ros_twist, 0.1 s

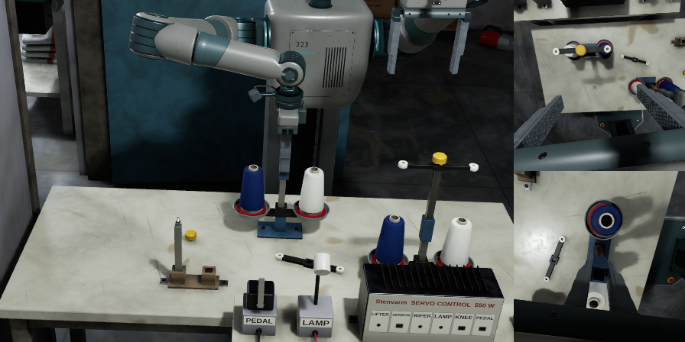R 499 -142 208, 0 0 -100, -100 10 0, 24. L 657 122 538, 0 0 -100, 0 -100 0, 128. Base. Camera 2170 -398 1169, -86 10 -50, 9 100 4

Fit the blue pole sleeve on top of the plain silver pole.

right_twist: {linear: {x: -0.002, y: -0.003, z: -0.026}, angular: {x: 0.00, y: 0.00, z: 0.00}}
right_gripper: {position: 0.001}
left_twist: {linear: {x: 0.000, y: 0.000, z: 0.000}, angular: {x: 0.00, y: 0.00, z: 0.00}}
left_gripper: {position: 0.128}
cmd_vel: {linear: {x: 0.000, y: 0.000}, angular: {z: 0.00}}
